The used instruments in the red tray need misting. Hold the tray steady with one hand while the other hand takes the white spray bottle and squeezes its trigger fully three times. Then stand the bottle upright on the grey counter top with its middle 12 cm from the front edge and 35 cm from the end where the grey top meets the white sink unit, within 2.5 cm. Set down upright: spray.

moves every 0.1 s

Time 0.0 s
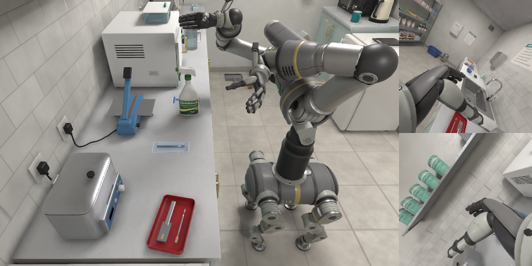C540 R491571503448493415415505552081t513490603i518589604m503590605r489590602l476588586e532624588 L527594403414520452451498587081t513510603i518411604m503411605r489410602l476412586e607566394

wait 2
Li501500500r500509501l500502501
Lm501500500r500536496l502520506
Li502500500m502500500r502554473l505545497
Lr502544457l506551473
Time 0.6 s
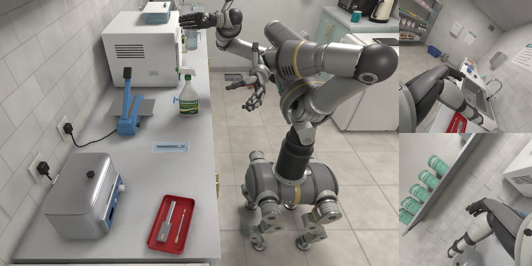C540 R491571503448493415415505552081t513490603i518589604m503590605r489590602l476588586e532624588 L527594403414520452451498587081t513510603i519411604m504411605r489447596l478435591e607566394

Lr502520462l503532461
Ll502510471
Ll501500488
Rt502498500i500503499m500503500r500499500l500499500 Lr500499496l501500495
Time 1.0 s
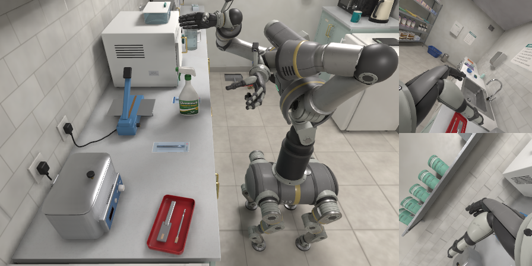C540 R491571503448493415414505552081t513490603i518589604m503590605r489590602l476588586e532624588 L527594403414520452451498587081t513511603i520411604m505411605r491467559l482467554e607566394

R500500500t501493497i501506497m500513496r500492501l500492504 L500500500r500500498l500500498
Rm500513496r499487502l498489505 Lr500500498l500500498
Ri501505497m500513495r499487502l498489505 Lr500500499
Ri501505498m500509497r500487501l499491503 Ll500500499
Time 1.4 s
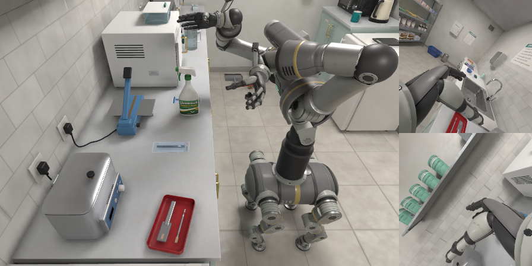C540 R491571503448493415415505552081t514483601i518592603m503603601r489578604l475577591e532624588 L527594403414520452451498587081t513511603i520411604m505411605r492467556l482467551e607566394

Rm500507498r501489500
Ri501505497m500505498r501492499l501497500
Ri501505497m500505498r500494499l501497500
Ri500505497m500505498r500496498l501497500
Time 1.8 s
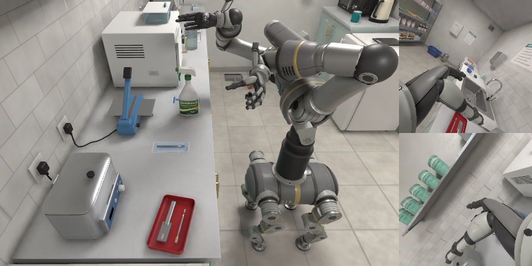C540 R491571503448493415415505552081t514483600i519596601m503611599r490567603l475571592e532624588 L527594403414520452451498587081t513511603i520411604m505411605r492467556l482467550e607566394

Ri500505497l501496500
Ri500505497l501496500
Ri501505497l501496500
hold
Ri501505497 Li500501501
R500503502i500505497 L498504497500501499500t500496501i500506501m500504500
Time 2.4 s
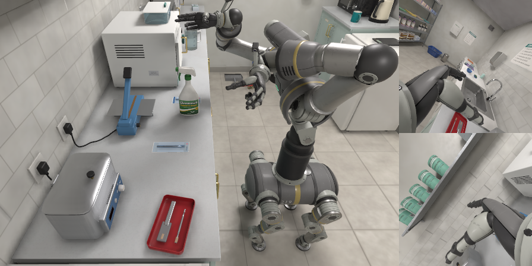C540 R491572503448493415414505552081t514483600i520600599m503615597r489564602l477565592e532624588 L527594403414520453451498587081t513511603i520412605m505411605r492467556l482467550e607566394

R499509506501498501500i500505497 L495509492500502498500t500493501i500510501m500507500
R499515511502497502500i500505497 L492515487500504497500t500490501i500511500m500510500
R498520515503497502500i500505497 L488520483501505495500t500490500m500511500
R498525518504496503500i500505496 L485524478501506494500t500490500i500506499m500511500
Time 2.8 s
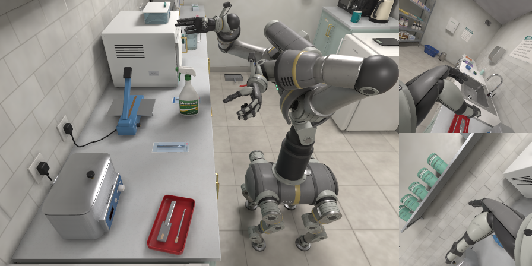C540 R490578507451494413413502549081t514483600i520606596m503615597r489564602l477565592e536630595 L523601398413525457456499590065t513500605i520424606m505421605r492467556l482467550e606571388

R498530521504494504500 L483530473501507494500t500489500i500507500m500511500
R498533524504494504500i501504497 L483534472501508493500t500489500i500510500m500511500
R497534525504494504500 L483536471500509492500t500488500i500511500m500511500
R497534525504494504500 L483536471500509492500t500495500i500502500m500502500
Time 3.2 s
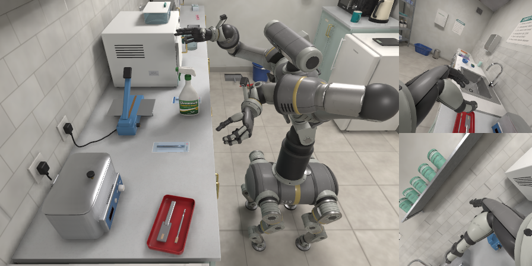C540 R489594518460497408409492540081t514483600i521609593m503615597r489564602l477565592e550641608 L515618384412536470469503595037t513486605i520436605m505436605r492467556l482467550e607584377

R497534525505494504500i500501499 L482536471501508492500t501486498i500506499m500506498r500500498l500500498
R497534525505494504500 L481535470501508492500t500501500i500502500m500502500r500499500l500500499e504517490
R497534524504493503500 L481535470501509492500t500499500i500503500m500503500e503513493
R497534524504493503500i500502498 L482535470501509493500t500492499i500505500m500504500r500499500e500512493
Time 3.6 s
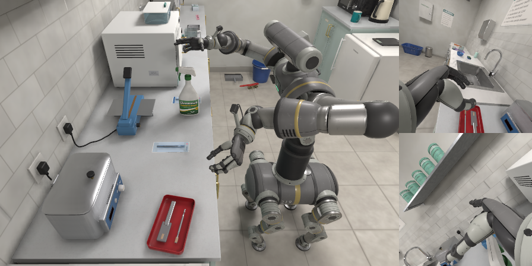C540 R488607528468501405406486531081t514483601i520608594m503615597r489564602l477565592e568644618 L508632373413546481480504598031t513482604i520439605m505439605r492466555l482467549e608592372

R498534525505494504500 L482536470501508493500t500501500i501500500m500500501r500501500l500500501e496512493
R498531521504495504500 L484531473501507493500t500502500i500499500m500499500r500501500
R497524516503496503500 L487525479501506494500
R498519513503496502500 L489520483500505496500
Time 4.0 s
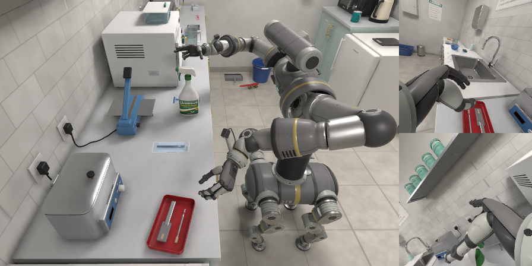C540 R487621538477506403405478522081t514483600i520608594m503615597r489564602l477565592e579641622 L501647361417555492493504600030t513482604i520439605m505439605r492467555l482467550e607597369

R499518513503496502500 L490518484500504496500l501500500
R499519515502497502500 L489520483501504495500
R498522516502497502500 L488522481501505495500
R498524516503496502500 L487523481500506495500
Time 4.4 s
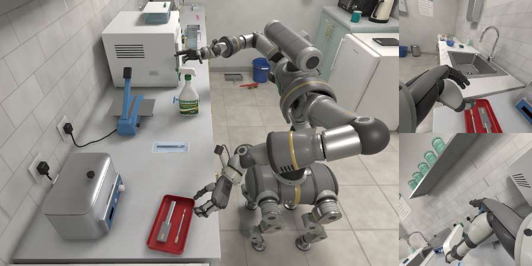C540 R486630544481508402405474516081t514483600i520608594m503615597r489564602l477565592e583634624 L496656353421561499501503600031t513482604i520439605m505439605r492467555l482467550e603602367

R498529514502495503500 L485527477500507494500
R497536513499495504500 L482532473501507493500
R497534505495496503500 L483532473501507493500
R497525496492498502500 L485527477501507494500
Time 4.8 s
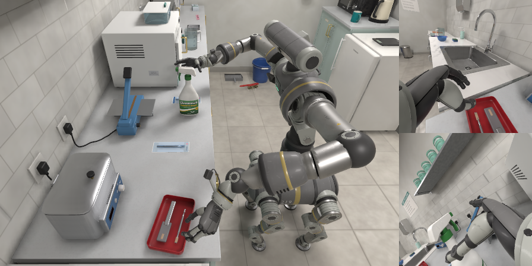C540 R485644548487503401405470511081t514483600i520608594m503615597r489564602l477565592e581637623 L489670342428569508512501599031t513482604i520439605m505439605r492467555l482467550e597610364

R499517493492500502500 L489521482500505496500e487517497
R499513493493501501500 L491517486500504497500
R499508496 L494510492
R500503498498500500500 L498503497
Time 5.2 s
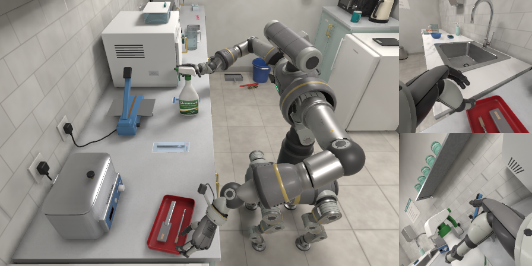C540 R485648546486495401406470514081t514483600i520608594m503615597r489564602l477565592e578641622 L486676337431572512517500599031t513482604i520439605m505439605r492467555l482467550e593617363

L500499500500500500500
hold
R499500500
hold
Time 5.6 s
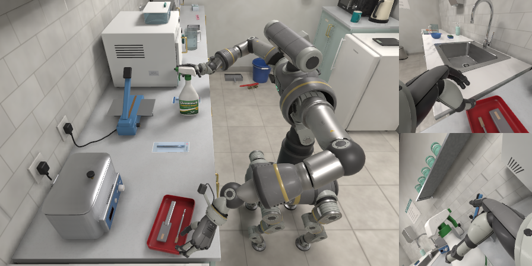C540 R485648546487494401406470515081t513483600i520608594m503615597r489564602l477565592e578641622 L486676337431572512517500599031t513482604i520439605m505439605r492467555l482467550e593617363

L498504500
L495510500
L492517501500501499500
Re500500500 L491519500e490514500
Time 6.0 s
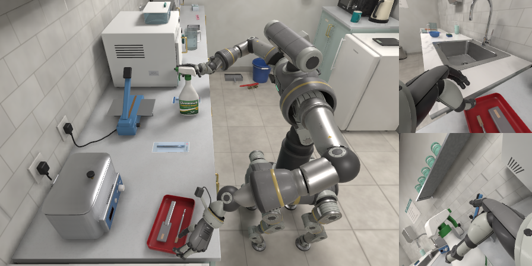C540 R485648545487494401406470515081t513483600i520608594m503615597r489564602l477565592e578641622 L483681337432572512518500598031t513482604i520439605m505439605r492467555l482467550e592623362

Re500499500 L492521499e484503502
L492523501
L493523502
L495520501
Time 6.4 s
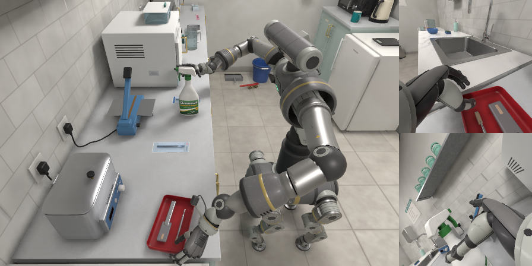C540 R485648546486494401406470515081t513483600i520608594m503615597r489564602l477565592e578641622 L480691337432572513518500598031t513482604i520439605m505439605r492467555l482467550e584623364

L498514501
L500509500
L500504500
hold
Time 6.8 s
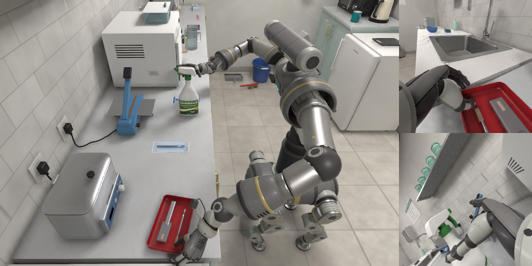C540 R485648546487494401406470515081t513483600i520609593m503615597r489564602l477565592e578641622 L480694337432572512518500598031t513482604i520439605m505439605r492467555l482467550e581624364

hold
R500500493
R499501486501501500500 L500501500t500497500i500504500m500504500
R498501483 Lt500496500i500505500
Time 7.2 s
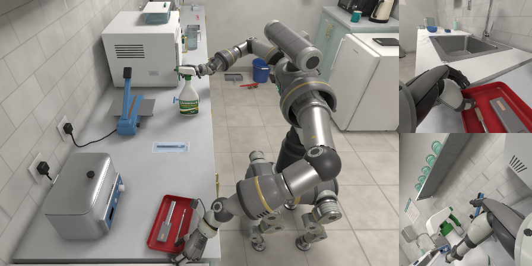C540 R485648542486495401406470515081t513483600i520609593m503615597r489564602l477565592e577642622 L480694337432572512518500598028t513481604i520441605m505441605r492467555l482467550e581624364

R497500483500501500500 Li500505500m500504500
R497499483 Lt500497500i500505500m500504500
R497499483 Lt500497500i500505500m500504500
R497499483 L500500500t500497500i500505500m500504500
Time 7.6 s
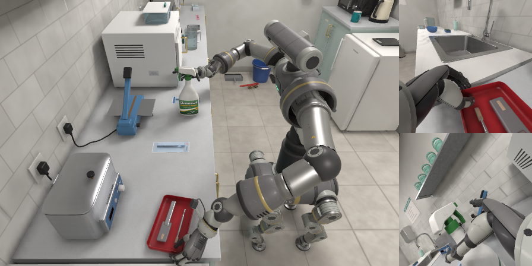C540 R483648534485495401406469516081t513483600i520609593m503615597r489564602l477565592e573645620 L480694337432572512518500598018t513477604i520447605m505446605r492467555l482467550e581624364

R497499483 Lt499497500i500505500m500504500
R497499485i500501499 Lt499497500i500505500m500504500
R498499486 Lt500497500i500505500m500504500
R498500490 Lt500496500i500505500m500504500
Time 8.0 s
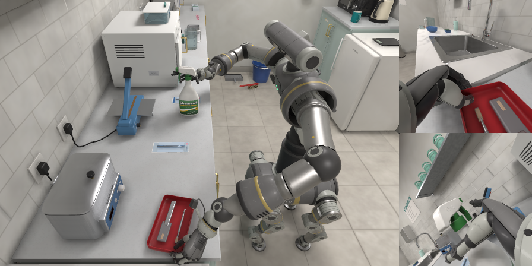C540 R483647527485495401406469516081t513483600i520608594m503615597r489564602l477565592e569648618 L480694337432572512518500598010t513474604i520452606m505450605r492467555l482467550e581624364

R499500493i500502498 Lt500496500i500501499m500504500
R499500497 Lt500496500m500505500
Lt500496500i500498500m500505500
Lt500496500m500501500
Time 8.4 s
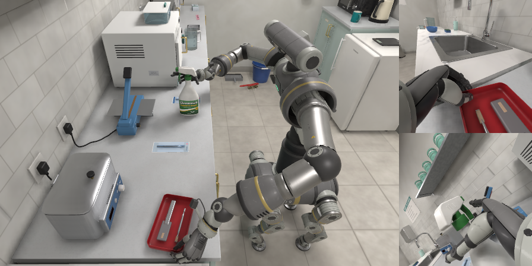C540 R482648526485495401406469516081t514483600i520608594m503615597r489564602l477565592e567649617 L480694337432572512518500598003t513469604i520453605m505455605r492467555l482467550e581624364

Lt500496500m500499500
Rt499501501r500494500l500494500 Lt500498499i500502499m500502499
Rt499510504r498494501l500488500 Lt501493497i499504498m500506497r500499499l500500499
Rt498516504r499488497l500488499 Lt501489495i499507497m499509496r500500497l500500498
Rt498525504r500488496l501489498 Lt501487495
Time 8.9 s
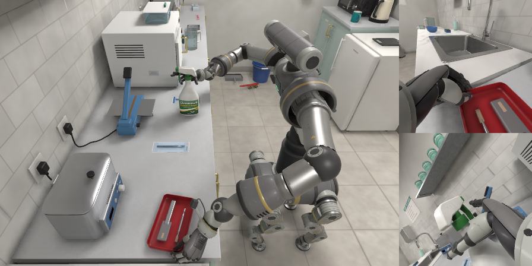C540 R482648526485495401406470516081t512491604i520608594m503615597r488557602l477555592e567649617 L480694337432572512518500598000t513467604i520455604m505455605r492466554l482467549e581624364

Rt498530503r501488496l502490497 Ll501500498
Rt500527501r502489495l503490497 Lr500500498l501499498
Rt502524499r502490494l503491496 Lr500500498
Rt503523496r502490494l504491495 Lr500500498l500500498
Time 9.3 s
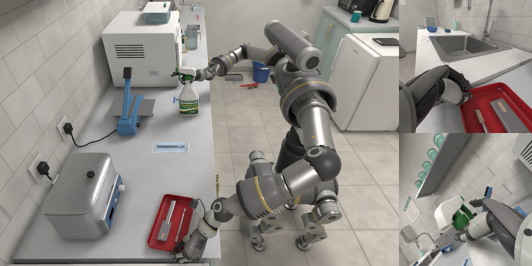C540 R482647526485495401406469516081t511516607i520608594m503615597r489546598l479544589e567649617 L480694337432572512518500598000t512467604i520455604m504456605r492467552l483467547e581624364

Rt502525495r501490494l504491495
Rt500525495r501490494l503492495 Lr500500498l500500498
Rt498525495l502491495
Rt497525495
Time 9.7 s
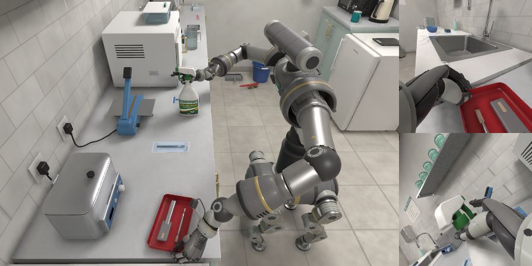C540 R482647526485495401406468516081t512518607i520608594m503615597r490546597l480542588e567649617 L480694337432572512518500598000t512467604i520455604m504456605r492467549l482467545e581624364

Rt496526494l503492495 Lr500499498l500499499
R500500500
R500496500
R500491500t499526494
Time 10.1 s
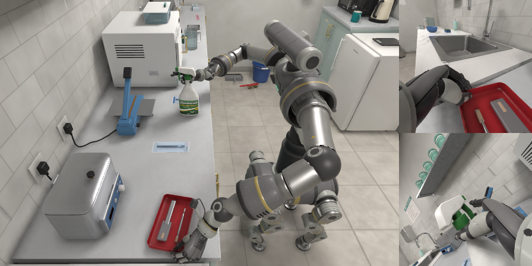C540 R482647526485495401406469515081t511518607i520608594m503615597r491546597l481542587e567649617 L479694337432572512518500598000t512467604i520455604m504456605r492466548l482466544e581624364

R501484500t499526494
R502480499t497525494 Lm500508496r500499499l500499499
R503481492500498498500t492523494i501504497l504496497
R504486485501495496500t489523493i503505496
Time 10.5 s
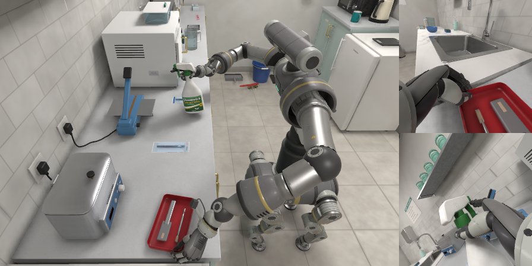C540 R483642526485495401406470515079t513520607i519608594m503615597r491545596l480539586e567648617 L480694337432572512518500598000t512467604i520455604m505456605r492465547l482465543e581624364

R506493478502493495500t489524493i501504496e489495496
R508499473502492494500
R509501469502490493500
R510502466503489493500
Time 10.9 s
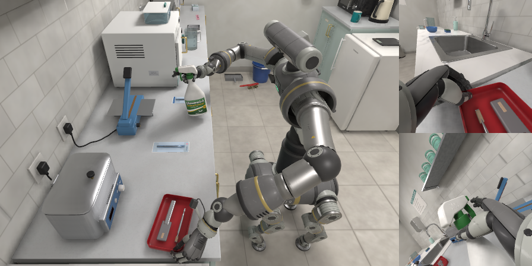C540 R487640513499499400403478501081t509518607i521613590m503615597r491546597l480541586e561647615 L479694337432572512518500598000t512467604i520455604m505456605r492465547l482465543e581624364

R511502462504488492500
R512502459504487491500
R512502458504487491500
R513503457504487491500
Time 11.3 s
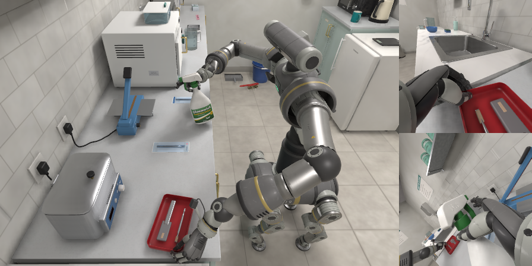C540 R493642496518504402402490482081t508517607i521613589m503615597r491546597l480542587e550639608 L479694337432572512518500598000t512467604i520455604m505456605r492465547l482465543e581624364

R513503456504487490500
R513502455504486490500
R513503455504486490500
R513503455504486491500
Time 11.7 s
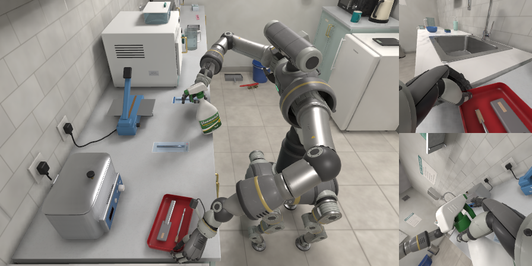C540 R500644476539505408408504461081t506517607i521613589m503615597r491547597l480543587e536624594 L479694337432572512518500598000t512467604i520455604m505456605r492465547l482465543e581624364

R513503456504487491500
R512502456504487491500
R512502459504488491500
R511502462504489491500
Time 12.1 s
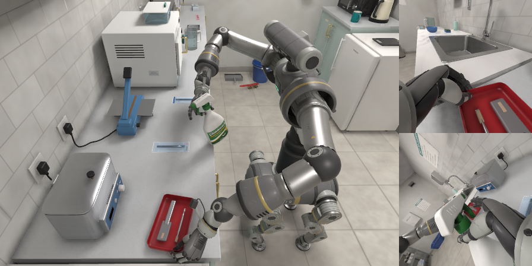C540 R506645458557504418419517444081t504516606i521613589m503615597r491547597l480544587e526611573 L479694337432572512518500598000t512467604i520455604m505456605r492465547l482465543e581624364

R510502466504489492500
R509502468504490493500
R509502471504492493500
R508501475503493494500t510526496i499497503
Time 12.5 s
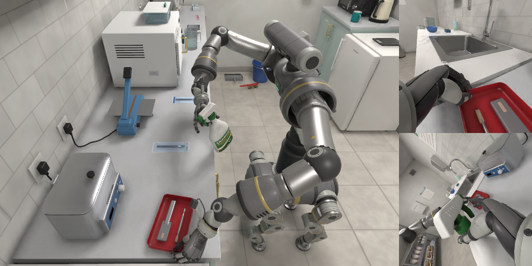C540 R510647445568501427430527434081t503515606i521613589m503615597r491547597l481545587e523605555 L479694337432572512518500598000t513467604i520455604m505456605r492465547l482465543e581624364

R506500479503494495500t514526497e496501476
R506500482503495496500e497503480
R505500485502496496500t511524496i500499501l501491496e498501482
R504500488502496496500t508522497
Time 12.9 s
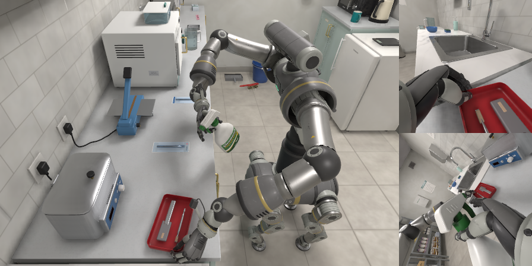C540 R513647436575499434438533429081t510517607i520610592m503615597r491547597l482543587e522606546 L479694337432572512518500598000t513467604i520455604m505456605r492465547l482465543e581624364

R503500492t503520497
R501499495502499498500e499503496
Re499504499
Re500499498
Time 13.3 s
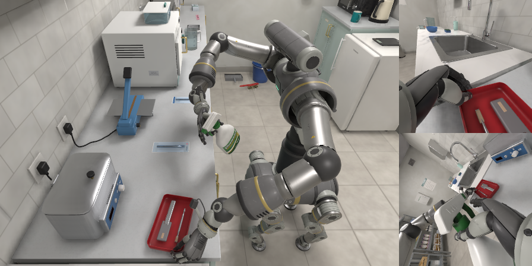C540 R514648433577498436441535427081t511517607i520610592m503615597r491546597l481543587e521608543 L480694337432572512518500598000t513467604i520455604m505456605r492465547l482465543e581624364

R501498500
hold
hold
hold
